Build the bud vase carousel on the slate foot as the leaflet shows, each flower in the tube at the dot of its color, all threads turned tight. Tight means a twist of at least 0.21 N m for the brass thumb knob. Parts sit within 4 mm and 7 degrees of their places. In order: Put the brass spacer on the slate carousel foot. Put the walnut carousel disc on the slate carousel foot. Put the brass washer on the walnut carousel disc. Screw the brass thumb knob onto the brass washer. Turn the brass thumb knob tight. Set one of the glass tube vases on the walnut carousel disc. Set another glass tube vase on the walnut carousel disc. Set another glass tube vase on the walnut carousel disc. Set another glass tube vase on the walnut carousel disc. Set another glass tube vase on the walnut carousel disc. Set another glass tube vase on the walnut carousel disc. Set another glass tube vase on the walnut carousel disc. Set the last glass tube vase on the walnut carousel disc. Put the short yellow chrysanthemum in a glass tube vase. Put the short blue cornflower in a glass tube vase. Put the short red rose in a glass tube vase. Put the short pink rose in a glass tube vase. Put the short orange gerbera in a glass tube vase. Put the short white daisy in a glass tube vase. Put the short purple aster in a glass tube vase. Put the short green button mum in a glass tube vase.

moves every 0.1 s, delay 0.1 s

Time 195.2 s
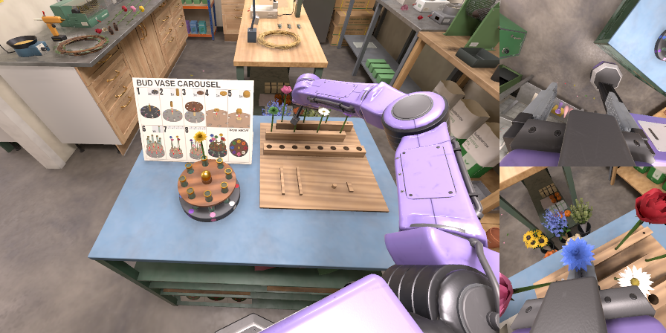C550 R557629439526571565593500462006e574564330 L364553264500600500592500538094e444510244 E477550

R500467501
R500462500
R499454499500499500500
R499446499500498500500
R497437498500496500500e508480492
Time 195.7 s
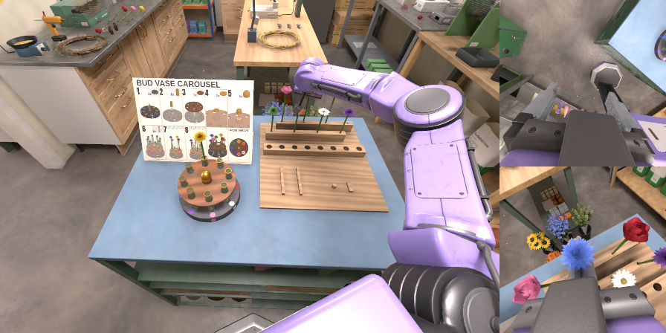C550 R557615440526571565593500463006e576560329 L364553264500600500592500538094e444510244 E477550

R495431494500495500500e510479490
R489429487500494500500e511477488
R483430479499493500500e512475486
R474438468499492499500e515475483
R466449458499491499500e518477482
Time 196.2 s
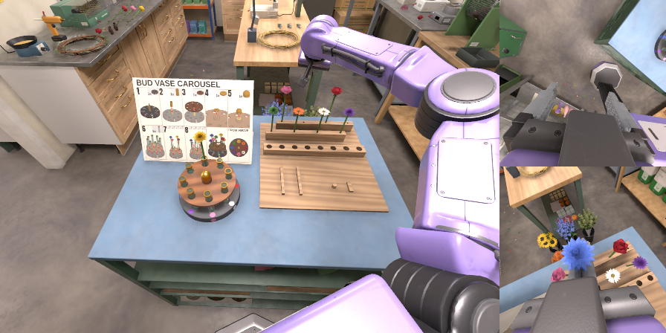C550 R553589435521571567595500470006e580551324 L364553264500600500592500538094e444510244 E477550

R459465450499491499500e519481481
R456479444499491499500e518484482
R453493441499492499500e516488484
R452502440499492500500e513490487
R450509440499492500500e508491490
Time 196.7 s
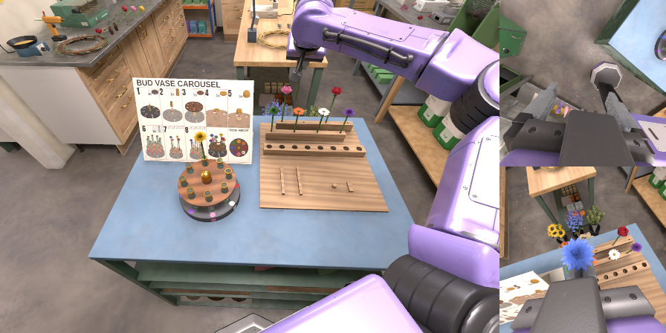C550 R537577415514571569598499482006e587544318 L364553264500600500592500538094e444510244 E477550

R449512441499492500500e502490493
R447514442499492500500e495489496
R446514443499492499500e489487498
R443515445499492499500e481485501
R442515448499492499500e475484502
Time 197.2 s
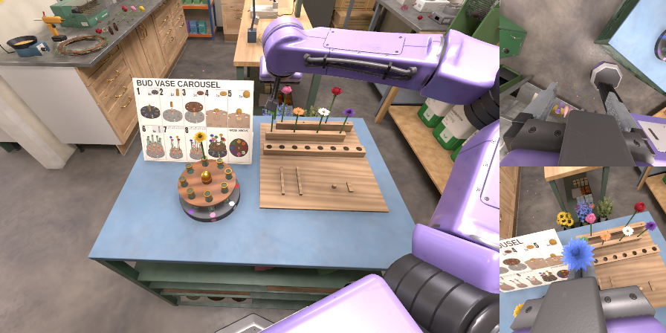C550 R517581393506571570600498493006e588540315 L364553264500600500592500538094e444510244 E477550

R439515451499492500500e468483504
R438515453499492500500e462483504
R436514455499492500500e456483505
R435514457499492499500e451485505
R433514461499492499500e447488504
